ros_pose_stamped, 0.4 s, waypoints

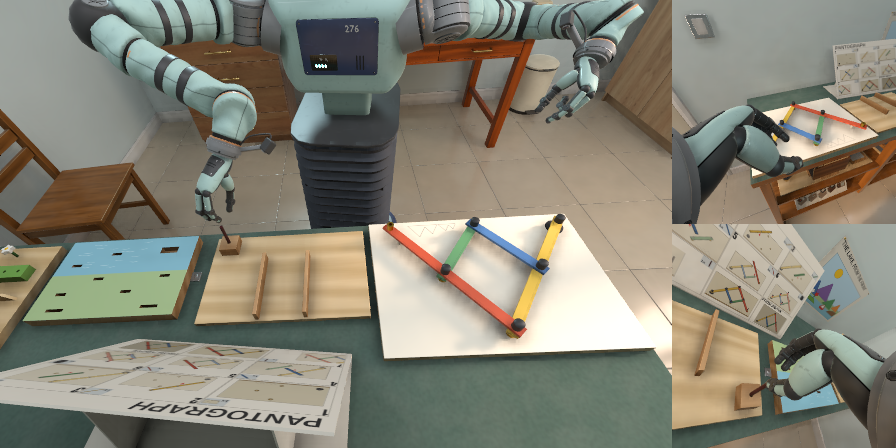R 505 -188 940, 14 -4 -99, 90 -41 14, 21, tips 13 23 104, 20 56 105, 5 56 105. L 248 449 1030, 16 -62 -77, -97 -25 0, 16, tips 13 -20 105, 13 -60 106, 5 -37 62. Base. Camera 887 139 1380, -64 -15 -75, -16 99 -7
right_pose: {position: {x: 0.5048, y: -0.1881, z: 0.9398}, orientation: {x: 0.839, y: 0.540, z: 0.047, w: 0.053}}
right_gripper: {position: 0.0210}
right_thumb: {thumb_x: 0.0130, thumb_y: 0.0227, thumb_z: 0.1040}
right_index: {index_x: 0.0198, index_y: 0.0562, index_z: 0.1052}
right_middle: {middle_x: 0.0054, middle_y: 0.0563, middle_z: 0.1049}
left_pose: {position: {x: 0.2479, y: 0.4493, z: 1.0301}, orientation: {x: 0.741, y: -0.577, z: 0.271, w: 0.208}}
left_gripper: {position: 0.0156}
left_thumb: {thumb_x: 0.0126, thumb_y: -0.0199, thumb_z: 0.1046}
left_index: {index_x: 0.0127, index_y: -0.0595, index_z: 0.1056}
left_middle: {middle_x: 0.0055, middle_y: -0.0366, middle_z: 0.0622}
base: {forward: 0.0000, left: 0.0000, turn_left: 0.000}

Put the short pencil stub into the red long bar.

right_pose: {position: {x: 0.5086, y: -0.2056, z: 0.9153}, orientation: {x: 0.846, y: 0.528, z: 0.042, w: 0.067}}
right_gripper: {position: 0.0211}
right_thumb: {thumb_x: 0.0131, thumb_y: 0.0220, thumb_z: 0.1041}
right_index: {index_x: 0.0206, index_y: 0.0566, index_z: 0.1053}
right_middle: {middle_x: 0.0054, middle_y: 0.0570, middle_z: 0.1054}
left_pose: {position: {x: 0.2479, y: 0.4491, z: 1.0300}, orientation: {x: 0.742, y: -0.577, z: 0.271, w: 0.208}}
left_gripper: {position: 0.0158}
left_thumb: {thumb_x: 0.0130, thumb_y: -0.0197, thumb_z: 0.1046}
left_index: {index_x: 0.0123, index_y: -0.0597, index_z: 0.1051}
left_middle: {middle_x: 0.0056, middle_y: -0.0367, middle_z: 0.0619}
